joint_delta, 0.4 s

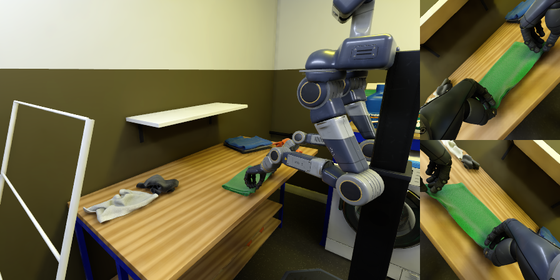R joints 33 -27 -31 109 6 -47 -29, 372 -103 846, 10 3 -99, 95 30 11, 3, tips 15 38 124, 21 56 125, 4 56 125, -12 56 122, -28 58 110. L joints -13 -26 -7 112 -11 -44 12, 348 104 848, 10 -2 -99, -97 20 -10, 3, tips 15 -38 125, 21 -56 125, 4 -56 125, -13 -56 122, -28 -58 109. Torso joints 680. Base. Camera -125 957 1354, 64 -72 -28, -75 -66 -3

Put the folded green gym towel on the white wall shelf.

R471491522509499506509501t500500500i500500500m500500499r500499500l500499500 L501485495507492506507501t500500500i500500500m500499500l500499500 B500500500
